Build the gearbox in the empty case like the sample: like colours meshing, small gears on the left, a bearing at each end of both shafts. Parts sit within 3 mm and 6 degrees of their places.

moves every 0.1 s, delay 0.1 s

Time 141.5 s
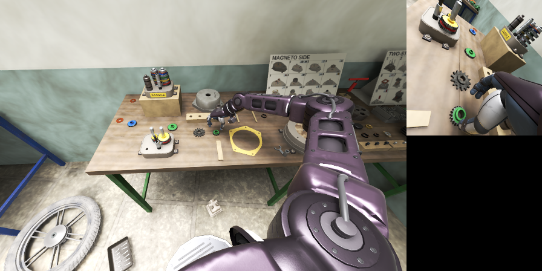C547 R518626378499600500412500547047t513510605i520569605m505570605r492534555l482533550e576559318 E471549

hold
hold
R499499498
R498505498500495499500
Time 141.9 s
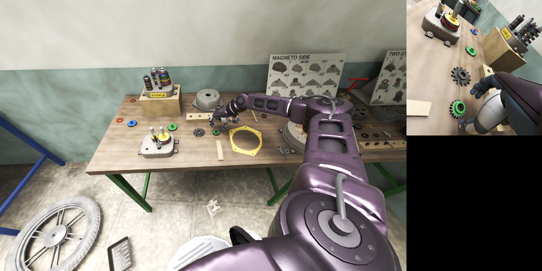C547 R519626378499600500411499546048t513509605i520569605m505570605r492534556l482533550e577559319 E471549

R494516497500488499500
R492523497500486499500
R495524498
R498517499
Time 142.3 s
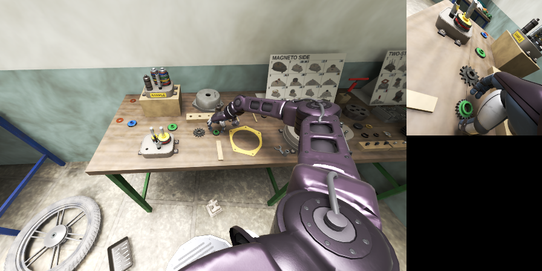C547 R517634377501600500406501533048t513509605i520569605m505570605r492534556l482533550e572564320 E471549

R499508499
hold
hold
Rt500505500i500495500m500495500
hold
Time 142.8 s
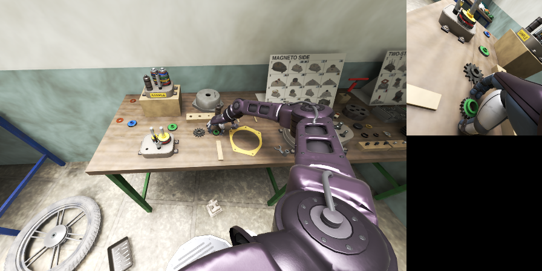C547 R517636378500600500406500533047t513510605i520568605m505569605r492534556l482533550e571566321 E471549

hold
Rt500505500i500495500m500495500
Ri500495500m500495500
Rt500505500i500495500m500495500
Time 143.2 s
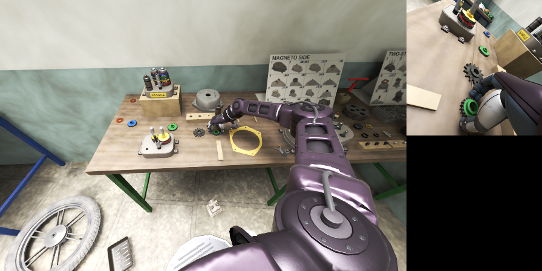C547 R517636378500600500406500533037t513514605i520564606m505562605r492534556l482533550e571566321 E471549

Rt500505500i500494500m500495500
Rt500505500i500494500m500495500
Rt500506499i500494499m500495500
Rt500504500i500494500m499500500
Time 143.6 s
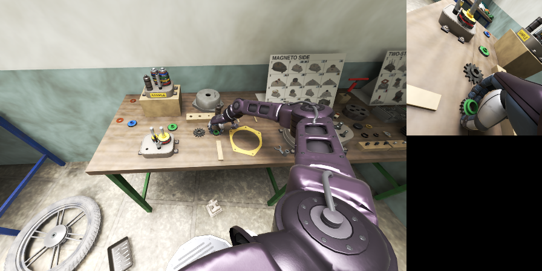C547 R517636378500600500406500533029t513516605i520558605m505557605r492534556l482533550e571566321 E471549

R500501499t500502500i500494500m500501500
Rt500506499i500499500m500497499
Rt501517496i499494498m500492498r500500498l500500498
Rt502527491i498490496m500488495
